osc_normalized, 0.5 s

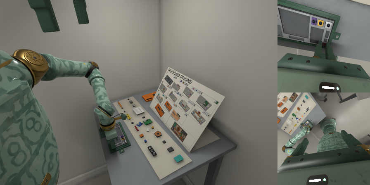R 344 54 598, 0 0 -100, 0 -100 0, 110. L 275 268 28, -1 -1 -100, 44 -90 1, 13. Base. Camera 479 -217 603, -9 86 -50, 100 5 -8

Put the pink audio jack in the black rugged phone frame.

[0.000, 0.000, 0.000, 0.000, 0.000, 0.000, -1.00, 0.001, 0.002, -0.003, 0.000, 0.000, 0.000, 0.59, 0.000, 0.000, 0.000]
